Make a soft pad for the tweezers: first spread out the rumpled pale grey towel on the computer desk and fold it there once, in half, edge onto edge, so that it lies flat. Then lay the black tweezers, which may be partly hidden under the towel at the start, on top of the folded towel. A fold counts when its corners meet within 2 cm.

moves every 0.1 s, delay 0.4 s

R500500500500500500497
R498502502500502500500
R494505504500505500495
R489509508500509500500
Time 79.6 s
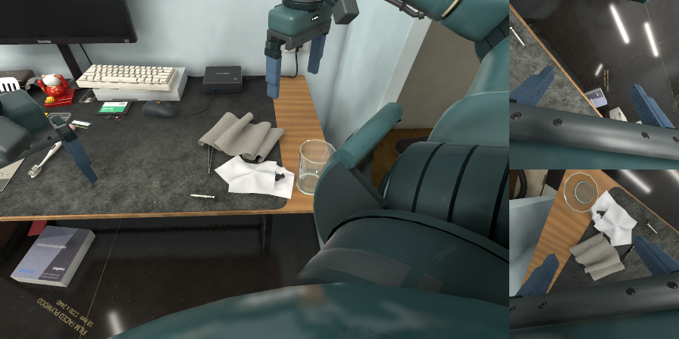C547 R517565366500600499432500427110e583531337 L432570301500600499432500427110e394527238

R483512512500512500493e488490508
R480516516500515500500e484490510
R477519517500518500492e480492512
R476518518501519501500
R476519518501519501493
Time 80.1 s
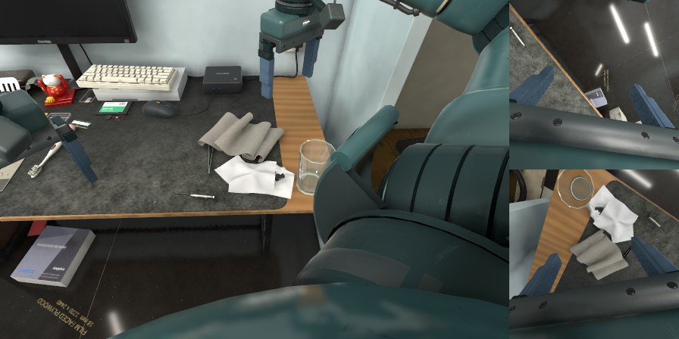C547 R514568369500600499425500434098e581529337 L432570301500600499432500427110e394527238

R476519518500519501500e475494512
R476519518500518500493
R476519518501518500500
R476518517501519500493
R476518517500519501500
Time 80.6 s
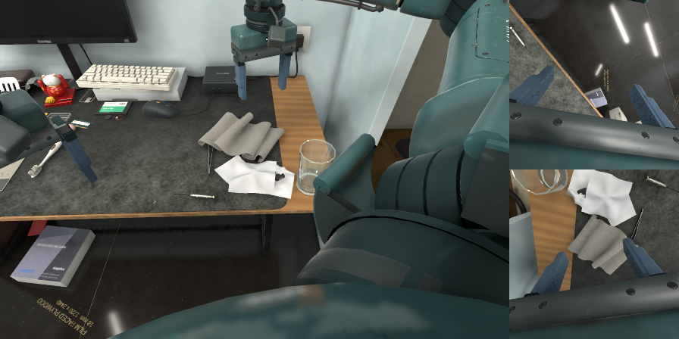C547 R502578378500600499408500461080e570524344 L432570301500600499432500427110e394527238

R476519518500519501493
R476519518501518500500
R476519517501518500493
R476518517501519501500
R477518518500519501495
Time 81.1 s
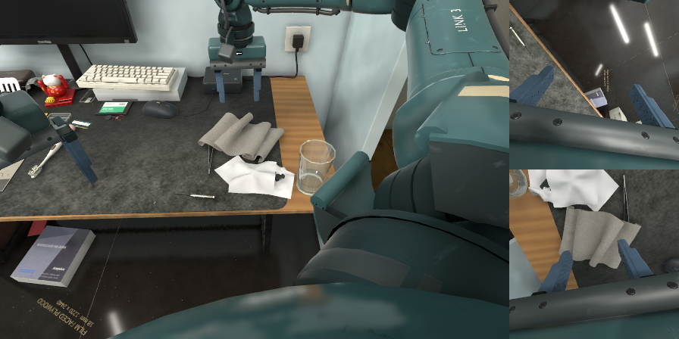C547 R490588387500600499400500495062e555522349 L432570301500600499432500427110e394527238

R477518517500518500500
R478517516500516500497
R483514513501513500500
R488510509501510500500
R493505505501506501500
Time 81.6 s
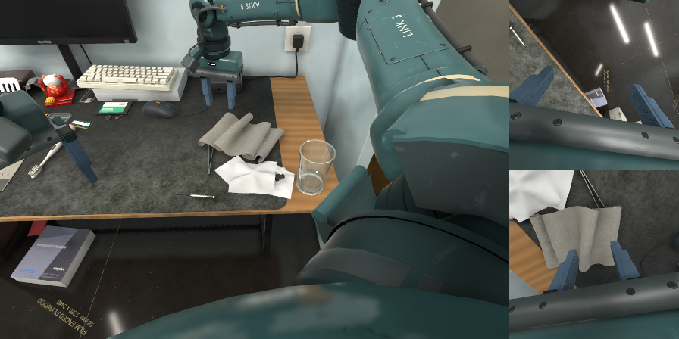C547 R477598397500600499404500529047e537525352 L432570301500600499432500427110e394527238

R497502502
R500500501500500500500
hold
hold
R500501500
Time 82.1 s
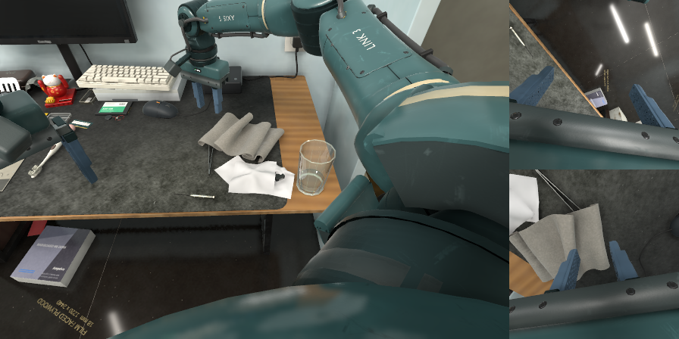C547 R470603402500600500411500546044e524530352 L432570301500600499432500427110e394527238

R502506503501500500500
R503512506
R504519510502500501500
R503523511502500502500
R503527509
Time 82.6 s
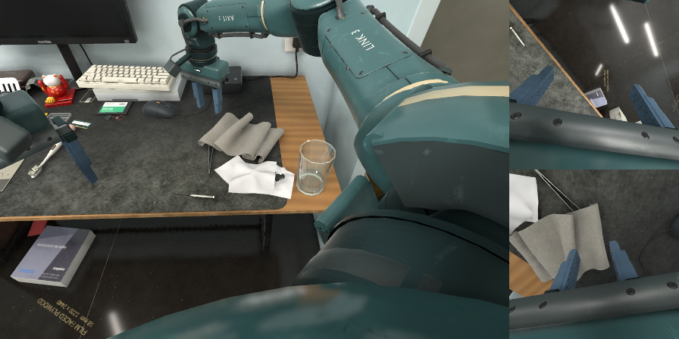C547 R470604402500600500411500546044e524531352 L432570301500600499432500427110e394527238

R502528505501500500500
R501523502
R500517501
R499508500
hold
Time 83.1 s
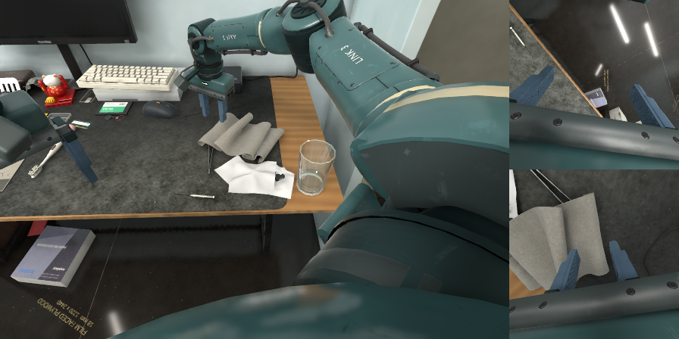C547 R472615406499600502411498546044e521537352 L432570301500600499432500427110e394527238

R501500500
hold
hold
hold
R500501500
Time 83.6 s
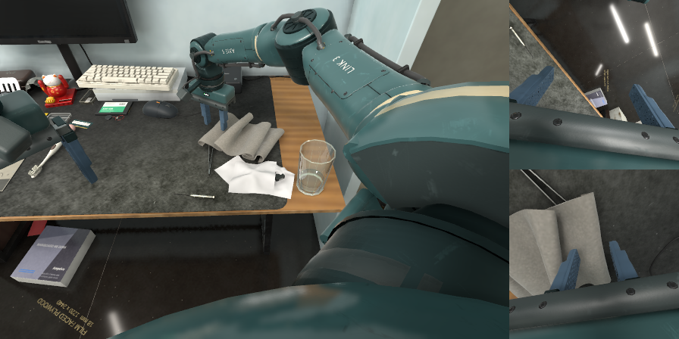C547 R472621407499600503411498546044e519541352 L432570301500600499432500427110e394527238

R500503500
R499505500
R500506500
R500506500
R500506500
R499506500
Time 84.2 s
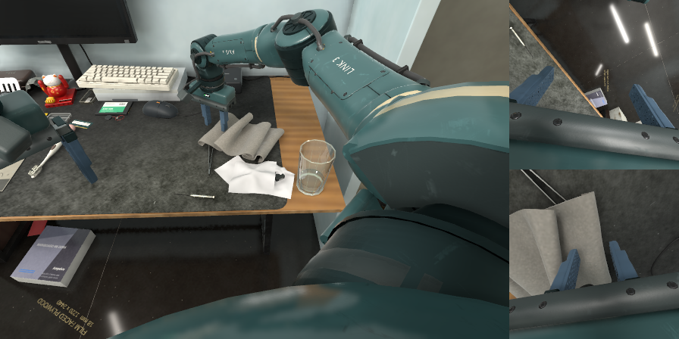C547 R472622407499600503411498546044e519542352 L432570301500600499432500427110e394527238

R500506500
R500506500
R500500500
hold
hold
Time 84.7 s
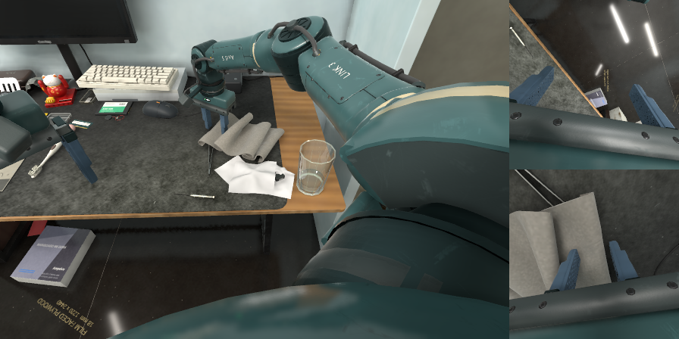C547 R472625407499600503411498546044e518544351 L432570301500600499432500427110e394527238

hold
hold
hold
R501499500500500500487
R502498499500500500471
R504498498
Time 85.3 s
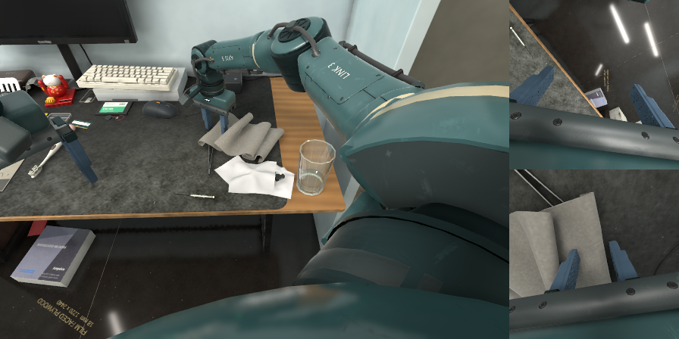C547 R472625407499600503411498546044e518544351 L432570301500600499432500427110e394527238

R506499497500500501466
R508499497
R508500496500500500500
R506500497
R504500498
R502500499
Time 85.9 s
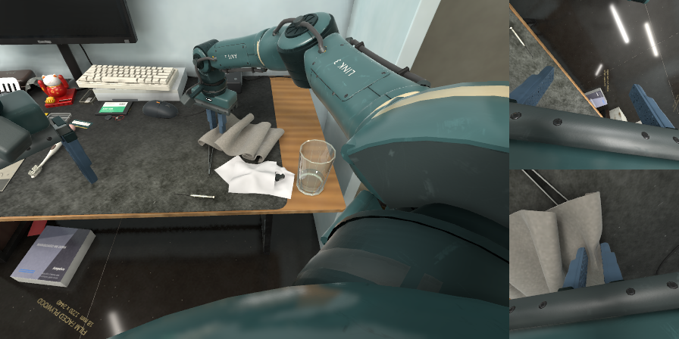C547 R474624406499600503411497546016e521543352 L432570301500600499432500427110e394527238

hold
hold
hold
hold
R498492501
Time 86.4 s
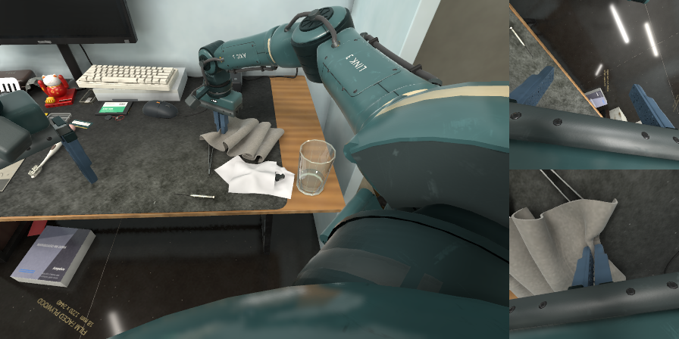C547 R477624404499600503411497546004e526541353 L432570301500600499432500427110e394527238

R496482501499500500500
R494469502498500499500
R492460504
R487453506500500500500
R484450508503498501500
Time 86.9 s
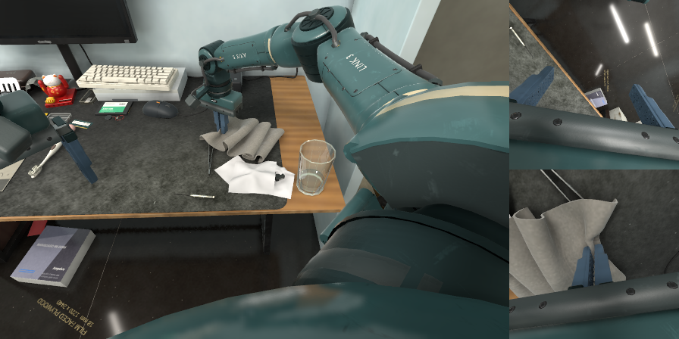C547 R476623405499600503411497546004e526541353 L432570301500600499432500427110e394527238

R480450511506496502500
R477451513509494504500
R476453514511493505500
R475453514511493505500
R472458509511492505500
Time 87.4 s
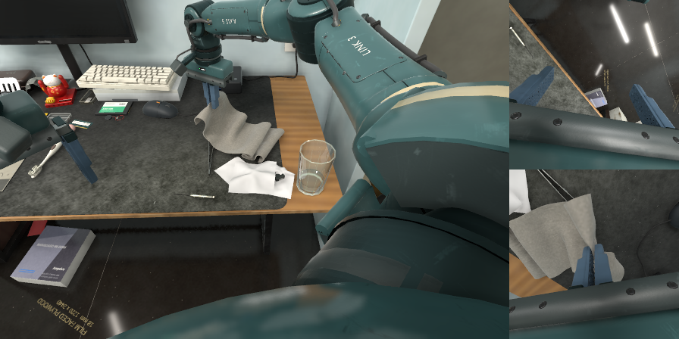C547 R471602407499600503411497545004e522532352 L432570301500600499432500427110e394527238

R469464503510490504500
R473477496506486501500
R479490491502483498500
R481498487500481496500
R481501483500481495500
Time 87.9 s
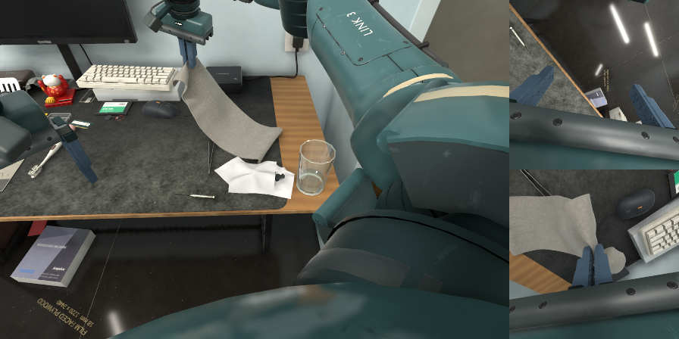C547 R458578414489597520407483532004e517523350 L432570301500600499432500427110e394527238

R481504481500481495500
R482506481499481496500
R482509480499481496500e487499496
R482511479499483495500e488501494
R479519472498485495500e486506495
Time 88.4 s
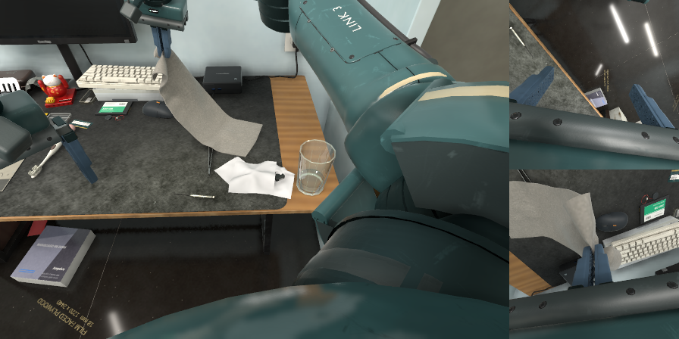C547 R446571409486597521401485503004e510521348 L432570301500600499432500427110e394527238

R477528467496488495500
R478534464495490495500
R479536463495491495500
R481537464496491496500
R481536465496490496500
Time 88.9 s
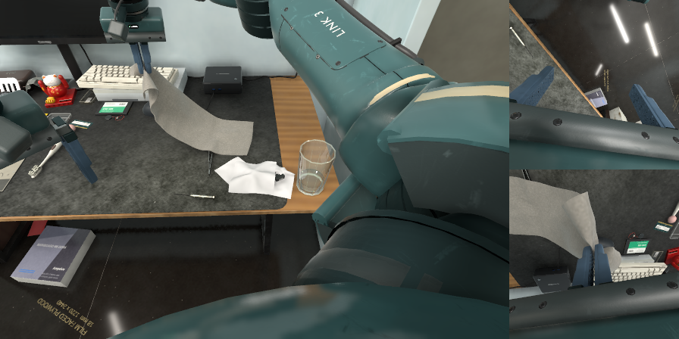C547 R436577397488598515404493471004e503522345 L432570301500600499432500427110e394527238

R482535467496491495500
R484532469496492495500
R488524477497494497500
R492516485498496498500
R496508492499497499500
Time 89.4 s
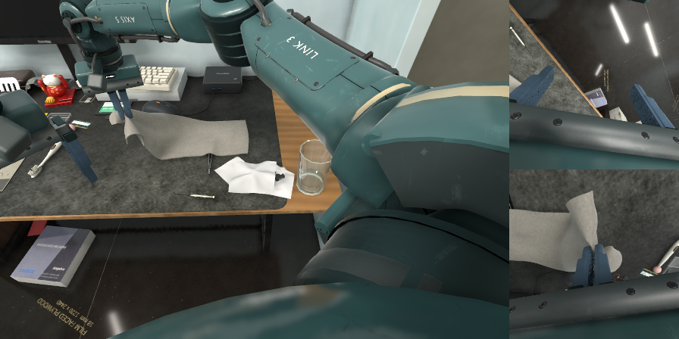C547 R425596378495600505410498456004e494530341 L432570301500600499432500427110e394527238

hold
hold
hold
hold
hold
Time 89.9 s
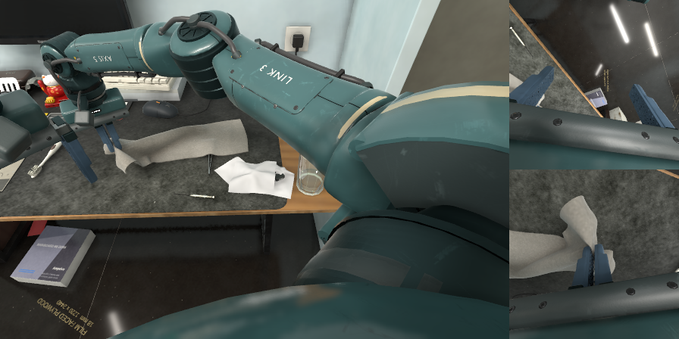C547 R419607367501600500415501447004e486538336 L432570301500600499432500427110e394527238

hold
hold
hold
R494504498501502502500
R487509495503503505500
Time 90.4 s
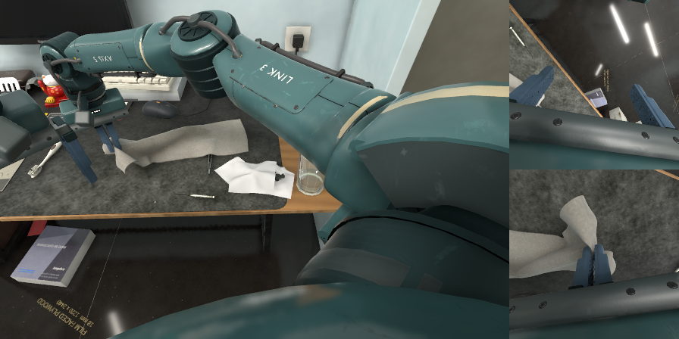C547 R419607367500600500415500447004e486537336 L432570301500600499432500427110e394527238

R480516491505505508500
R477520490506506510500
R481523492505505508500
R488524495503503505500
R496522499501502503500
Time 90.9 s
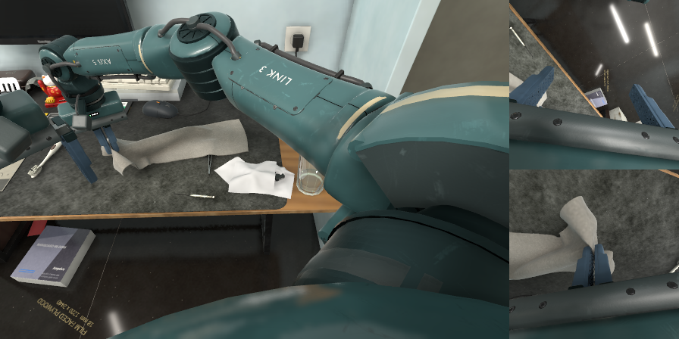C547 R415609366496600503414498450004e486538336 L432570301500600499432500427110e394527238

R501519501
R502512502
hold
R500500500
hold
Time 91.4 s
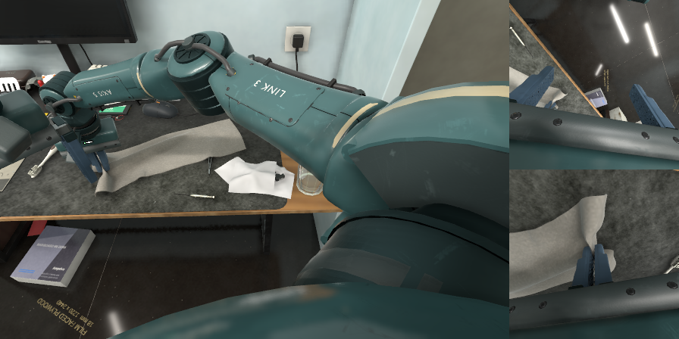C547 R409620363486599510411492456004e484543334 L432570301500600499432500427110e394527238

hold
R500498500500500500535
R500496500
R500491500
R501486500
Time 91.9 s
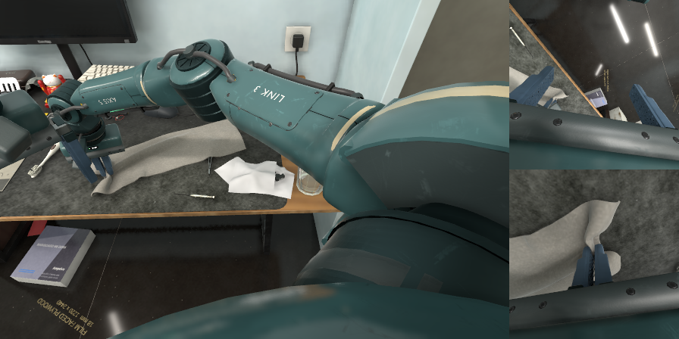C547 R409623363486599510411492456004e484545334 L432570301500600499432500427110e394527238

R504475502
R510467505499501499500
R525468513498501498500e522474516 Le500499500
R540477519497502496500
R549483523496502495500
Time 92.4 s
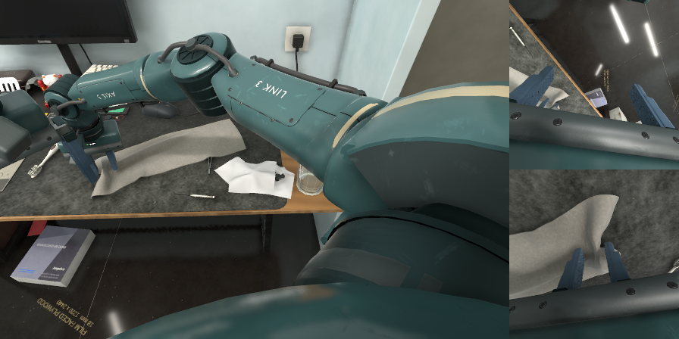C547 R410620363486599510411492456035e485543335 L432570301500600499432500427110e394527238

R551484524496502494500
R550485524496502494500
R550487523496502495500
R551491523496502495500
R551493524497502496500
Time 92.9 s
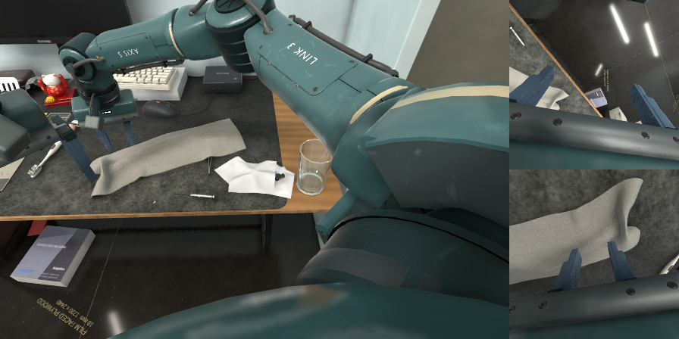C547 R425606371491599507409494458039e499531344 L432569301500600499432500427110e394526238

R551496525499503498500
R551498525500503499500e540495505
R551500525e538497503
R551502524500502500500e536499502
R549503523500502500500
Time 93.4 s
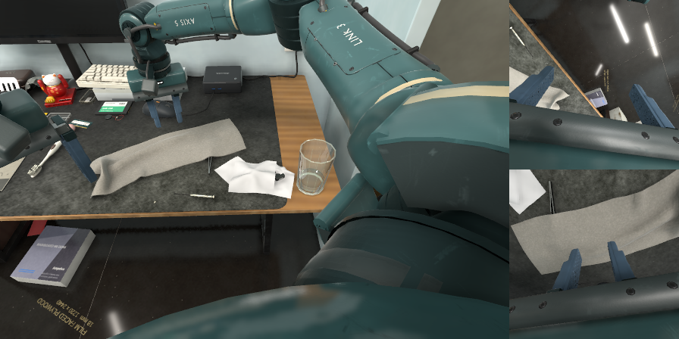C547 R451599383500600500408500462039e517528351 L432569301500600499432500427110e394526238

R544503521500502500500
R534503516500502499500
R523502511
R511500506
hold
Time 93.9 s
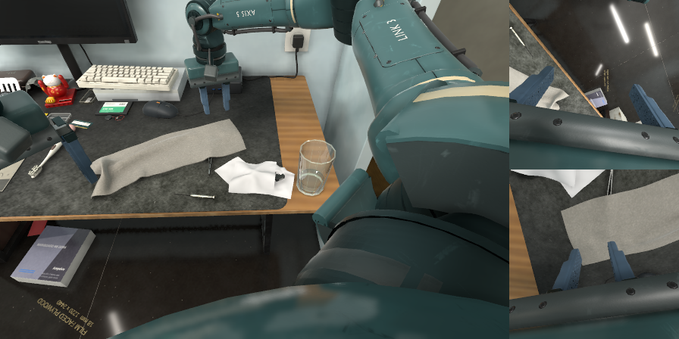C547 R478600396499600500406500466039e537527353 L432570301500600499432500427110e394526238

R500500500
hold
R499502499
R499508499
R499516498500498500500
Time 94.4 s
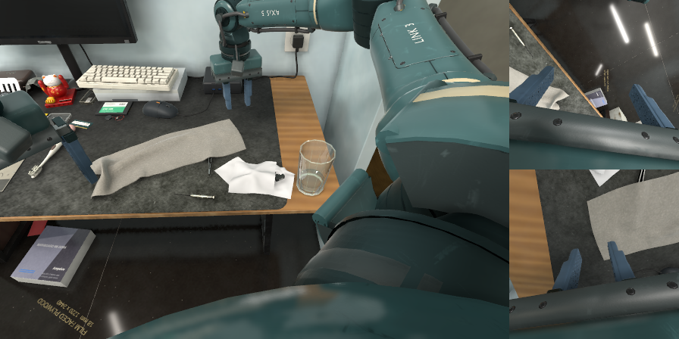C547 R489601401500600500405500467039e543529352 L432570301500600499432500427110e394526238

R498526496500497500500
R497535495500497500500
R497538496500497500500
R498536498
R499529498
R500520499
